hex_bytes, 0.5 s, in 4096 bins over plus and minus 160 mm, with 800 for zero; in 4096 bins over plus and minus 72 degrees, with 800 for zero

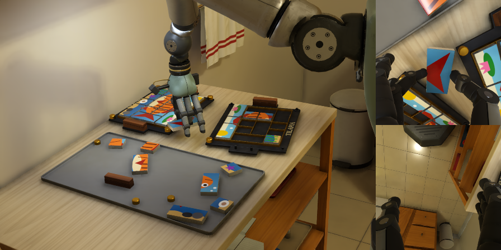R 490 575 1383, 0 100 0, -97 0 25, 126, tips 0 -75 145, 23 74 147, 0 74 147, -23 74 147. L -54 721 1475, 0 100 -2, -41 2 91, 36, tips 0 28 144, 23 -78 145, 0 -26 146, -23 -78 145. Base. Camera 1632, -3 45 89, 100 6 0

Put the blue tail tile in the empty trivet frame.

80080080080080080000080080080080080080080080080080080080011487F7FD80680BA44D49800800800800800800800800800800800800800800800
